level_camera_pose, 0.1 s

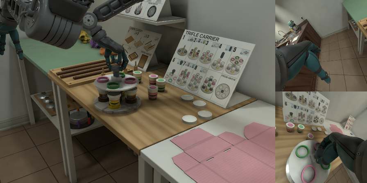R -96 378 1129, 1 100 0, 98 0 -19, 34, tips 15 21 124, 24 69 126, 7 71 125, -10 41 64. L -462 269 959, 0 100 0, 87 0 -50, 96, tips 15 12 123, 21 -106 124, 4 -106 125, -13 -107 122. Base. Camera 551, 0 40 92, 100 1 0
R476595532501600500598500481034t500500500i500500500m500500500r500500500 L385567490500600500587500450096t500500500i500500500m500500500r500500500 B500500500

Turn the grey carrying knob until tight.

R476594532500600500583500445018t502518495i498488497m499490497r500500497
